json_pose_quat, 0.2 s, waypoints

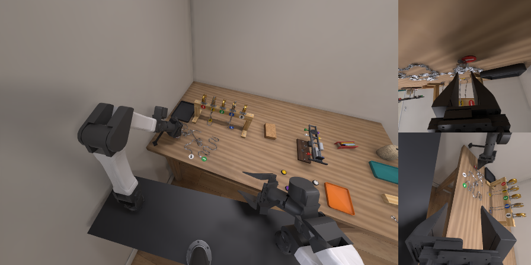R 210 -119 960, 47 70 -54, 80 -7 60, 75. L 469 247 832, 58 -44 -69, 62 79 2, 28. Camera 26 16 1497, 58 13 -81, 22 -98 0
{"right": {"position": [0.210, -0.119, 0.960], "rotation": [0.043, -0.556, -0.679, -0.477], "gripper": 0.075}, "left": {"position": [0.469, 0.247, 0.832], "rotation": [0.375, 0.304, 0.867, -0.122], "gripper": 0.028}}

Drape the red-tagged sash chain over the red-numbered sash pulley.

{"left": {"position": [0.470, 0.246, 0.817], "rotation": [0.374, 0.309, 0.866, -0.124]}}
